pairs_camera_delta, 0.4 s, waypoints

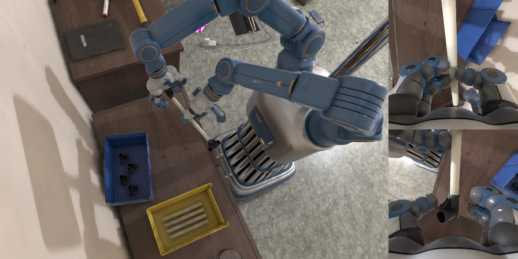R -81 -117 861, 23 49 84, -76 63 -15, 44, tips 0 -34 108, 15 33 109, -15 33 109. L -13 -42 848, -54 55 64, -54 36 -76, 4, tips 0 13 104, 15 -13 108, -15 -13 108. Camera 1000, 8 -38 -92

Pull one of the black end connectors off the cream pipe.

R: position x=+0 y=+0 z=+0 grip=-14 thumb thumb_x=+0 thumb_y=+8 thumb_z=+0 index index_x=+0 index_y=-8 index_z=+0 middle middle_x=+0 middle_y=-8 middle_z=+0 | L: position x=+0 y=+0 z=+0 grip=-4 thumb thumb_x=+0 thumb_y=-7 thumb_z=-5 index index_x=+0 index_y=+7 index_z=-5 middle middle_x=+0 middle_y=+6 middle_z=-5
